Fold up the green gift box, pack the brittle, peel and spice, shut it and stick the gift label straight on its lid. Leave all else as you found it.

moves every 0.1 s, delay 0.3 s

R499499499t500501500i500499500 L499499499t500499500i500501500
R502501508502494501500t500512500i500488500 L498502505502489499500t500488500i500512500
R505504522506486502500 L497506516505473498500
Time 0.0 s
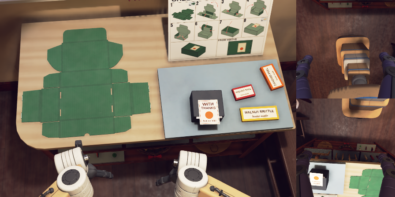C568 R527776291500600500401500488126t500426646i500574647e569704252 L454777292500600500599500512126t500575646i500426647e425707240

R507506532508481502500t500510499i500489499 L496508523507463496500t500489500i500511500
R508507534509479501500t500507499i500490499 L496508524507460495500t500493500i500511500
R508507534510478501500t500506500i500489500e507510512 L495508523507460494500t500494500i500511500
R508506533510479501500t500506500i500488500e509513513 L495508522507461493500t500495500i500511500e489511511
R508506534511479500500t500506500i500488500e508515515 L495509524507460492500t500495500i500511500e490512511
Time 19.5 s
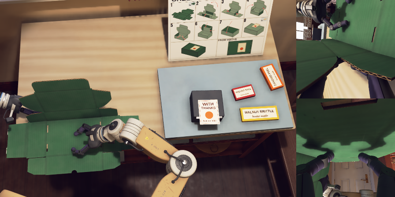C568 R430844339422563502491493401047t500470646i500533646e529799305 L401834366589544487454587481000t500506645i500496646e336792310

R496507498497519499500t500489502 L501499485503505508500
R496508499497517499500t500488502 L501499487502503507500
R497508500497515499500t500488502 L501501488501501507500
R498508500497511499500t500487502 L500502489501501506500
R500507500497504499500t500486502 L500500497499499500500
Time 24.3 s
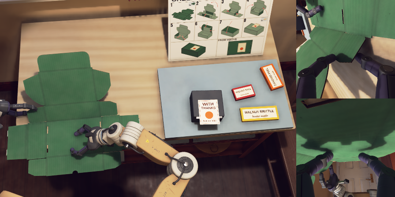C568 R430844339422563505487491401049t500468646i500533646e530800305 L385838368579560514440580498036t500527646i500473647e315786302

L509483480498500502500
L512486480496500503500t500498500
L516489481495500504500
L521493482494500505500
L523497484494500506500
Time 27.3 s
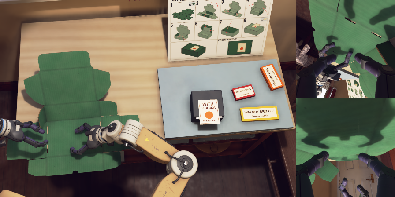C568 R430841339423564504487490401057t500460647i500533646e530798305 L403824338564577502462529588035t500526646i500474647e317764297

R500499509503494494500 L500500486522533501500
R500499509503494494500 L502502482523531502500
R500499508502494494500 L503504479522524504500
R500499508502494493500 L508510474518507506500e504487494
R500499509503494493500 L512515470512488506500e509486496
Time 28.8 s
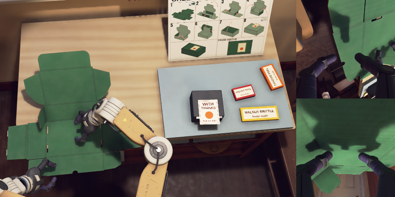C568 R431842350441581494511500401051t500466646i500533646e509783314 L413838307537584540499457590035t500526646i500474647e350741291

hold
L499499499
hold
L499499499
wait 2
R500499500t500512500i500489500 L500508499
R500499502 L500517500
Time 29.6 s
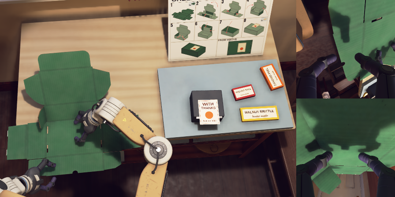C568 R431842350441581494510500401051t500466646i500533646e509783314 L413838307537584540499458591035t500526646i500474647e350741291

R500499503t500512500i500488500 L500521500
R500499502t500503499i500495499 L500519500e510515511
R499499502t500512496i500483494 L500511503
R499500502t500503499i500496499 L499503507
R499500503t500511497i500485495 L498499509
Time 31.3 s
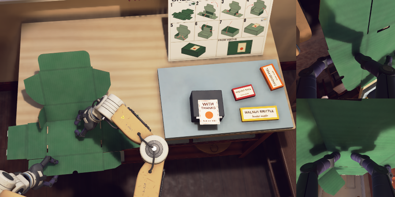C568 R431843354441581494510500401020t500482646i500518647e506783315 L412847312537584540499457590035t500526646i500474647e350749298

R500505498 L500498501
R500506499
R500509499 L499497501
Rt500499500 L499489502
R500509498 L499482502499500500500
L499479505497499500500
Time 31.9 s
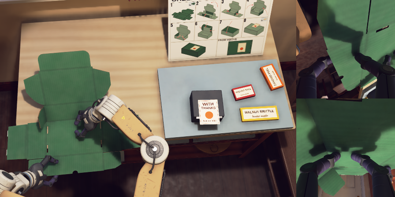C568 R430844354441580494510501401020t500482646i500518646e507784315 L412847313537584540499457590035t500526646i500474647e350749298

L499479508495500500500i500503499
Rt500503499i500495499 L499479511494500500500
Rt500507498i500490497 L499481514493500500500i500507498
Rt500509497i500487495 L499482516492500499500i500509498
Rt500511497i500485495 L499484517493500499500i500511498e488500498
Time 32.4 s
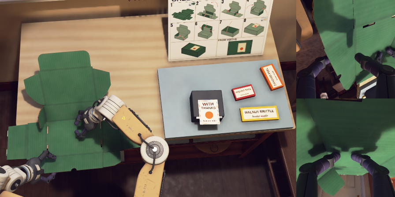C568 R430844354440580494510501401020t500482645i500518646e507784315 L412838316537586535499462593040t500526646i500469648e343746295

Rt500509497 L498487519494500500500i500512497
Rt500506499i500497500 L498490521494500500500i500513497
Rt500503500i500503502 L498494522494499500500i500514497
Rt500502501i500507504 L498497523495499500500i500514497
Rt500501501i500510505 L498500524496500500500i500516497
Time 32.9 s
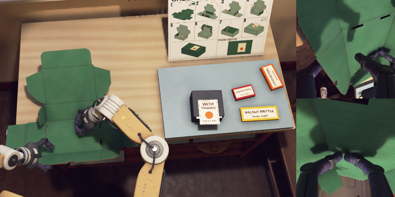C568 R430843355440580496510502401001t500486644i500503640e507784315 L411831324537590523499475597040t500526646i500469647e336746293

Rt500500501i500511505 L497503525496500500500i500520496
Rt500500501i500511505 L498506523497499500500i500522496
Rt500499501i500511505 L498506518499499500500i500523495
Ri500510504 L500499499502499500500i500523495
Rt500497501i500507502 L502492477506500500500
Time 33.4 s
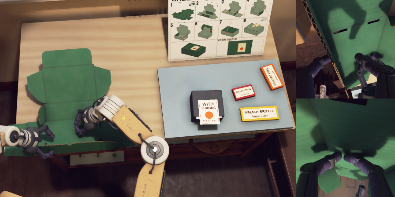C568 R430843355440580496510503401003t500484644i500504641e507784314 L410831335537592513499486599043t500526646i500466647e337750297

Rt500497502i500508502 L503492465509500500500e493485487
Rt500497502i500509502 L502496464509500500500i500504498e495486488
Rt500497502i500510503 L497494468505504498500i500499500e488492490
Ri500509503 L491487473502509496500i500496501
Rt500497502i500509503 L481479480501517495500i500494502
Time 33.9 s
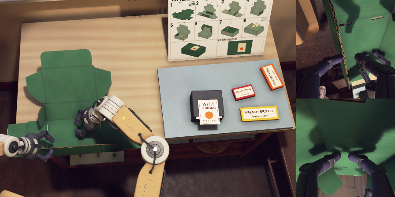C568 R430844354440580495510502401015t500482645i500513645e507784315 L411830328537590521498478597021t500526646i500488643e336748295

L476476486503525494500i500490503
Ri500510503 L478485489512530496500i500490502
Rt500496502i500510503 L483496491522532499500
Ri500510503 L486500492526531500500i500496501e473510487
Ri500511503 L487501491527531500500e472513486
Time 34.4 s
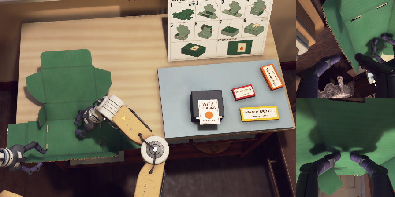C568 R430844354440580495510502401017t500483645i500516645e507784315 L403821316550585516525468592029t500526646i500480645e319747287

L486502491528532500500e470519486
Rt500495502 L486502492528532500500e469524486
Ri500511504 L486501493527531500500e471527485
Ri500511504 L487501493525529500500e474527484
L492501495516519500500e484518490
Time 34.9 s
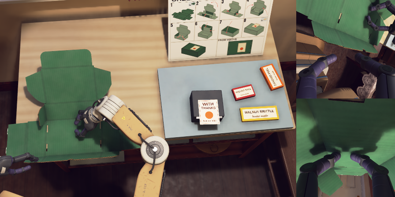C568 R430844354441580495510502401018t500482646i500517646e507784315 L395822312562575523566434537035t500526646i500475647e302754278

Rt500495503i500512504 L498499498506507500500e495506497
hold
Ri500513504 L501499499500500500500
Rt500494502 L501499499
hold
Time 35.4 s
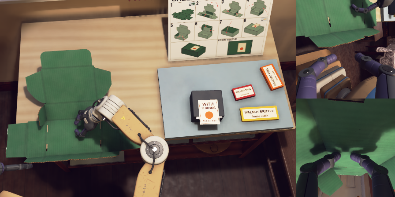C568 R430844354441580495510501401018t500482646i500517646e507784315 L391822310570568522571430492035t500526646i500475647e292764272

Rt500493502 L498501501503501501500
L496505502505502502500
L498514502
Ri500513504 L502522502501501501500
L503527503
Ri500514504 L502525505
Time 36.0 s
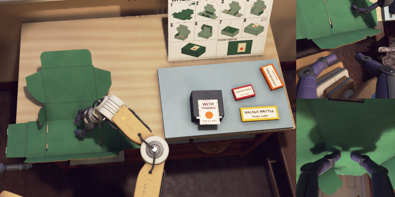C568 R430844354441580495510501401019t500482646i500517646e507784315 L390824311569568523572431488035t500526646i500475647e291765272

Rt500493502 L502511513e504505510
Rt500493501 L502497521e506496508
L503489524e508494508
L503488525e508493508
Rt500493502i500515504 L507490525e512494512
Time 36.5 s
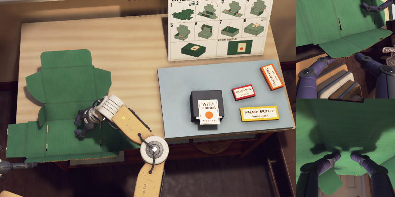C568 R430844354441580495510501401019t500482646i500517646e507784315 L391835314569568523572432487035t500526646i500475647e293771278

L511492524e515494515
Ri500516504 L515496522e517496517
L518499520e518498518
L522503516500499500500e522499520
Ri500517504 L524505511499499501500
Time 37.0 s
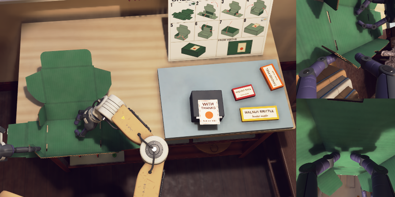C568 R430844354441580494511501401019t500481646i500517646e507784315 L394830329569569523572432487035t500526646i500474647e299767284

L525507504498499502500
L526507500496499502500i500500499
Ri500517504 L525508494495499502500
Ri500518504 L524508489496499503500
L521506484496499503500
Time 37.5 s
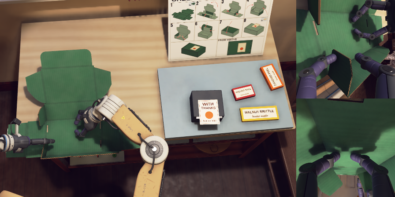C568 R430844354441580494511501401019t500481646i500517646e507784315 L407833336567571521574433490035t500526646i500474647e311766294

L515504483496499503500
Rt500494503 L499497499497500501500i500501501
Ri500519505 L483489518
L474483525500500500500
Ri500518504 L472479520
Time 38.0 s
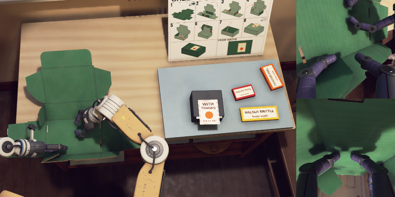C568 R430844354440580494511501401019t500481646i500517646e507784315 L417837330563576516577436497035t500526646i500474646e323764301

L470481509502500499500e480492484
Rt500493502 L466485498503500498500e472497480
L464491485505501497500e463504474
L461496476507501496500
L459501474507501496500
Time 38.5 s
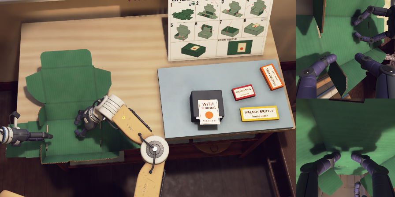C568 R430844354440580495510501401020t500482646i500518647e507784315 L404829339564575517576436496035t500526646i500475647e314762294

L459503477505501497500
L458508483502501499500
L457513489
Rt500494501 L458517492
L461521493
